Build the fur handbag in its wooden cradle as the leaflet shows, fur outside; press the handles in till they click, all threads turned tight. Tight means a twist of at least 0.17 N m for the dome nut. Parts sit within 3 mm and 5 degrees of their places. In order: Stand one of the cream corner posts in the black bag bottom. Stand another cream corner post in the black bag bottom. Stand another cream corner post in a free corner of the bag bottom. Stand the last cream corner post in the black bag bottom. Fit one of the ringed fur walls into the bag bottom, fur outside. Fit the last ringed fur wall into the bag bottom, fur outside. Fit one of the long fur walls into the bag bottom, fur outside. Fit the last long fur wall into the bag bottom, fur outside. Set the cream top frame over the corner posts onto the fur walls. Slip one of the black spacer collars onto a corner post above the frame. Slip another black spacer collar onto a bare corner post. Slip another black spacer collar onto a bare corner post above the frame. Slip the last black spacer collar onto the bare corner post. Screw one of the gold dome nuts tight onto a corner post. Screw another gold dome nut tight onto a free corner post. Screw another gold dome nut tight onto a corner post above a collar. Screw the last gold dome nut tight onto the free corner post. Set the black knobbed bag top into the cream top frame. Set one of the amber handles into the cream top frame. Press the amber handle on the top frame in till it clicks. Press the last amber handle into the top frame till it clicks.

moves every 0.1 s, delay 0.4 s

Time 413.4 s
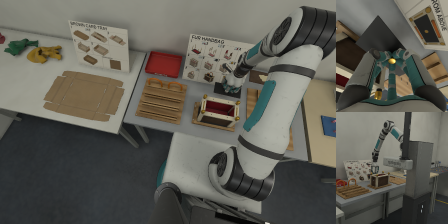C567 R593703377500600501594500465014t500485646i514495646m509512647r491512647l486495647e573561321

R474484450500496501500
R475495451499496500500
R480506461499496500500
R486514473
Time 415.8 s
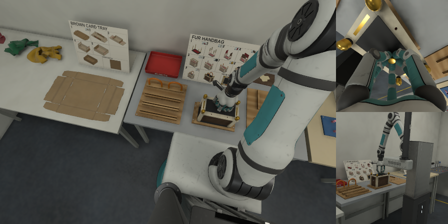C566 R574697343502600498595498468014t500485646i514495646m509512647r491512647l486495647e562541303

hold
hold
hold
R501500498
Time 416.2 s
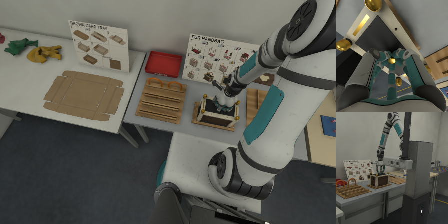C566 R574697343502600498595498468014t500486646i514496646m509512647r491512647l486496647e562541304

hold
hold
Rt500510494i484506490m487486489r510484489l517507490
Rt500504498i494502497m495495497r503494497l506503497
Rt500499500i501500500m500501500r500501500l499500500
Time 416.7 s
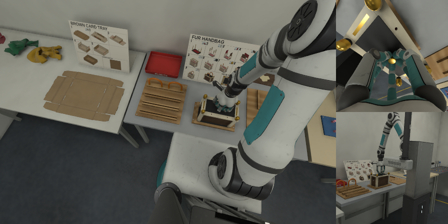C566 R574697343502600498595498468014t500486646i514496646m509512647r491512647l486496647e563541304

hold
Rt500499500m500501500r500501500
Ri500500499r499500499l499500499
R501500499t500497499i502499499m501502499r498502499l497499499
Rt500493499i507498499m504506499r495506499l492497499
Rt500491500i509497500m505507499r495507500l491497500
Rt500494501i506498501m504505500r496505501l494498501
Rt500498501
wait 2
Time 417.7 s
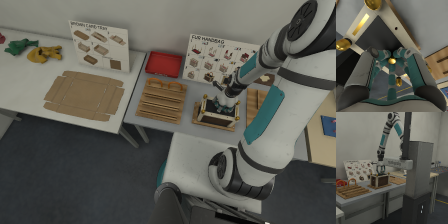C566 R574697343502600498595498468023t500481646i518494645m511516646r489516646l482494646e563541304

hold
R501495499
R501491499
R500484498
R500479499
R501482499
